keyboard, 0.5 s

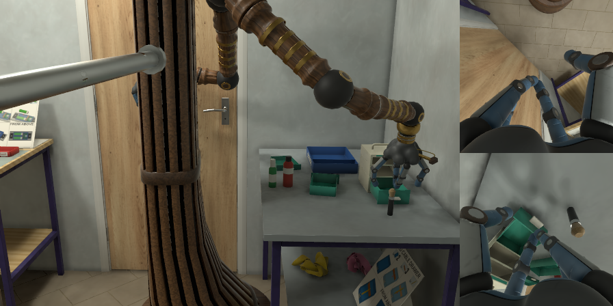R 613 561 1545, 1 97 25, -100 0 5, 131, tips 0 -75 179, 6 0 182, 0 75 179, -6 0 182. L -413 419 2161, 0 100 0, -1 0 -100, 150, tips 0 85 178, 8 0 181, 0 -85 179, -4 0 181. Base. Camera 1460, 0 28 96, 100 1 0

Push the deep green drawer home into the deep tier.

R> a1 f41 s32 i9 l1 x1 L> x1
